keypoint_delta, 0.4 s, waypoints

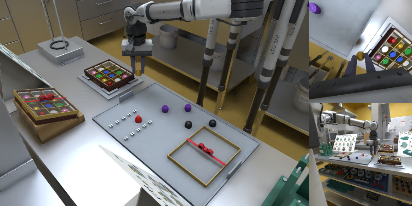R -61 516 837, 1 100 0, -100 1 -1, 24. Camera 604, 0 63 77, 100 -1 0

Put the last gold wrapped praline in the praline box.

R419500568495500500504500500
